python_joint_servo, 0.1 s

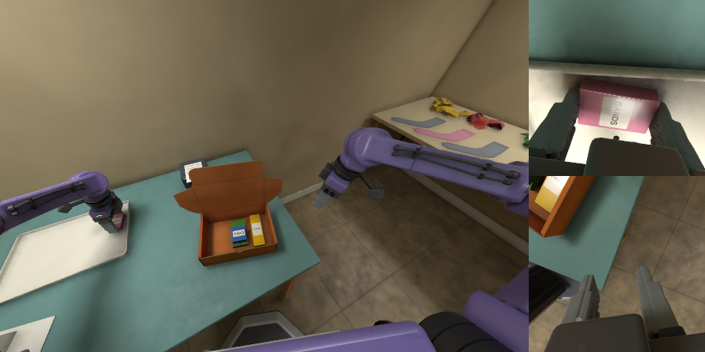R joints 137 67 51 123 -41 -86 24, 426 -217 202, 6 25 -97, 76 -64 -11, 40. L joints 113 54 33 71 -52 -74 -50, 539 520 23, -4 18 -98, -98 -20 0, 69. Torso joints 681. Base. Camera 130 -10 637, 68 -8 -72, -12 -99 0
right.servo_j([2.398, 1.171, 0.882, 2.155, -0.723, -1.497, 0.416])
right.gripper.move(0.040)
left.servo_j([1.965, 0.938, 0.568, 1.237, -0.905, -1.292, -0.875])
left.gripper.move(0.069)
torso.move(0.681)
base.move(0.000, 0.000, 0.000)

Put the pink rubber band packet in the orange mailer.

left.servo_j([1.973, 0.941, 0.566, 1.240, -0.905, -1.298, -0.873])
left.gripper.move(0.067)
